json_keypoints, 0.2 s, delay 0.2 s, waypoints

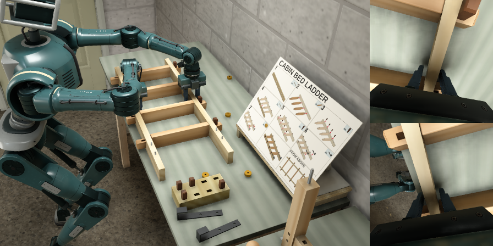R 357 -8 34, 0 -1 -100, 97 24 0, 39. L 605 53 36, 0 0 -100, 97 25 0, 39. Base. Camera 436 -1335 964, 8 79 -60, 99 -10 0
{"right": {"points": [357.2, -7.3, 153.8, 328.8, -15.6, 33.8, 386.2, -1.4, 33.8]}, "left": {"points": [605.2, 53.5, 155.8, 634.0, 60.7, 35.9, 576.7, 46.2, 35.8]}, "base": [0.0, 0.0, 0.000]}

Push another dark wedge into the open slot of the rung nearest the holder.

{"right": {"points": [361.9, -25.1, 213.3, 337.6, -31.3, 93.2, 387.3, -19.3, 93.4]}, "left": {"points": [604.7, 53.9, 210.8, 633.2, 60.7, 90.7, 575.8, 46.7, 90.8]}, "base": [-0.1, -0.1, 0.000]}
